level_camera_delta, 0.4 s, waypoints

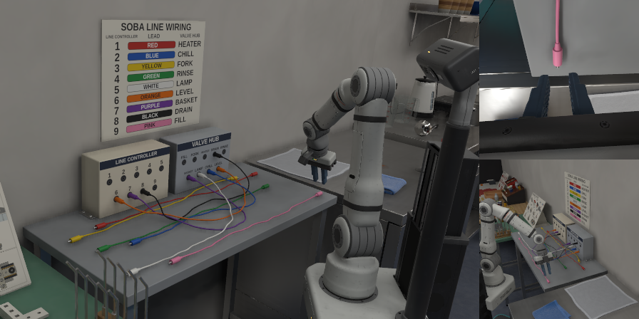R 338 615 1705, 23 92 33, -81 -1 58, 23. Base. Camera 681, 3 32 95, 100 -9 0

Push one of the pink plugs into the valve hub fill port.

R502523502500510500500 B500500500
